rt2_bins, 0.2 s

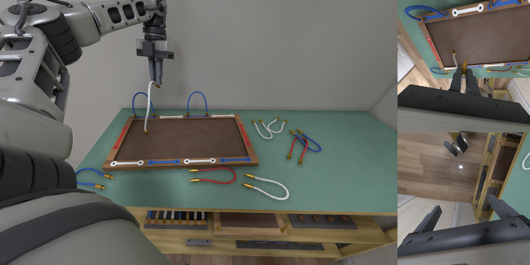R 301 -289 1054, 0 0 -100, 56 83 0, 110. L 438 465 1092, -27 -8 -96, 29 -96 0, 11. Base. Head 35 41. Camera 109 49 1300, 61 44 -66, 58 -81 0

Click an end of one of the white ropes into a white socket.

0 128 128 128 128 128 128 0 128 128 128 128 128 128 255 128 128 141 128 128
